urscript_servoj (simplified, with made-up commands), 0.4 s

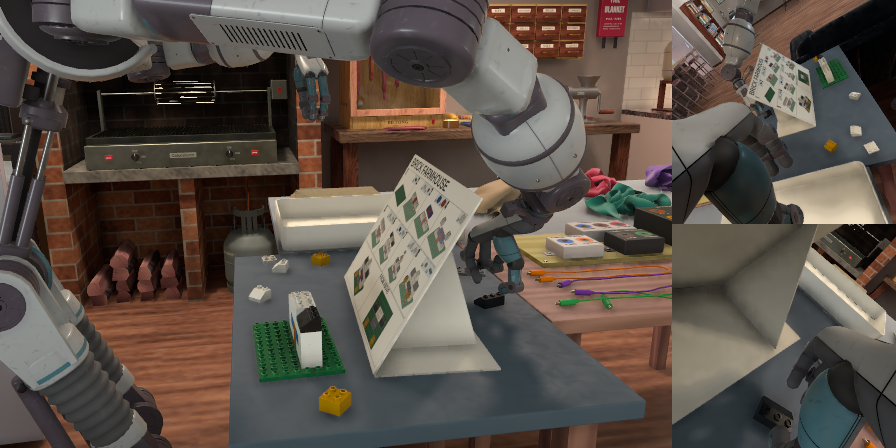R joints 101 49 -117 78 137 -50 -92, 697 -293 816, 0 0 -100, -5 100 0, 32, tips 24 22 136, 24 94 139, 9 54 93. L joints 80 68 -55 109 112 -78 -52, 581 297 1108, 0 0 -100, -1 100 0, 46, tips 21 -25 153, 33 -91 155, 9 -91 154. Torso joints 515. Base. Camera -4 -1130 1224, 40 88 -26, 91 -42 -2
right: servoj([1.7673, 0.8624, -2.0351, 1.3535, 2.3990, -0.8702, -1.6019])
right: rq_move(186)
right: set_thumb([0.024, 0.022, 0.136])
right: set_index([0.024, 0.094, 0.139])
right: set_middle([0.009, 0.054, 0.093])
left: servoj([1.4006, 1.1941, -0.9681, 1.9073, 1.9572, -1.3633, -0.9144])
left: rq_move(156)
left: set_thumb([0.021, -0.025, 0.153])
left: set_index([0.033, -0.091, 0.155])
left: set_middle([0.009, -0.091, 0.154])
set_torso([0.515])
set_base([0.000, 0.000, 0.0000])

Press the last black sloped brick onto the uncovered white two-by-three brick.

right: servoj([1.7590, 0.8598, -2.0328, 1.3497, 2.3980, -0.8665, -1.6059])
right: rq_move(187)
right: set_thumb([0.024, 0.023, 0.135])
right: set_index([0.024, 0.093, 0.137])
right: set_middle([0.009, 0.055, 0.092])
left: set_thumb([0.022, -0.025, 0.153])
set_base([0.000, 0.000, 0.0001])
